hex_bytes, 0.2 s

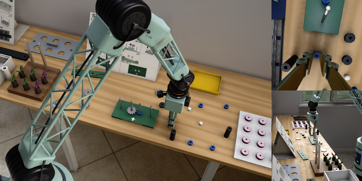R 189 1239 822, 0 100 0, 31 0 95, 22. Base. Camera 1265, 1 77 64, 100 -1 0

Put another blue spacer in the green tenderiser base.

8008026FA800800800EFE800800800
